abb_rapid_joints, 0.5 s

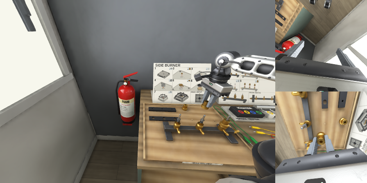R joints 58 106 -56 104 -81 91 -68, 289 -529 163, 0 0 -100, 93 -36 0, 24. L joints 147 3 -133 45 -27 111 -150, 455 101 476, 0 0 -100, 0 100 0, 110. Torso joints 429. Base. Head -29 32. Camera 119 -43 464, 75 -41 -52, -48 -88 0
T_ROB_R: MoveAbsJ [57.9,105.7,-56.2,104.1,-81.4,90.6,-68.2], vmax, fine, tool0;
T_ROB_R: g_MoveTo 24.4;
T_ROB_L: MoveAbsJ [147.1,3.3,-133.4,44.6,-27.2,111.0,-149.8], vmax, fine, tool0;
T_ROB_L: g_MoveTo 110.0;
Set_torso [428.5];
Set_base [0.0,0.0,0.0];
Set_head [-28.7,31.6];

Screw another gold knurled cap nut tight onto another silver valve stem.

T_ROB_R: MoveAbsJ [61.6,112.4,-55.7,119.7,-77.3,91.6,-120.7], vmax, fine, tool0;
T_ROB_R: g_MoveTo 19.5;
T_ROB_L: MoveAbsJ [147.1,3.2,-133.4,44.5,-27.2,111.0,-149.8], vmax, fine, tool0;
